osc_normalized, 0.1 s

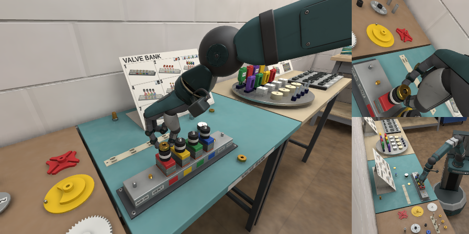R 569 -372 118, 0 0 -100, 80 -61 0, 2, tips 3 33 123, 21 58 125, 7 44 70. Base. Camera 600 -55 360, -17 -86 -47, -98 21 -2

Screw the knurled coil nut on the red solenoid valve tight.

[0.000, 0.000, 0.000, 0.000, 0.000, 0.000, 1.00, -0.020, -0.055, 0.015, 0.004, 0.052, 0.013, 0.000, 0.000, 0.000, 0.000, 0.000, 0.000]
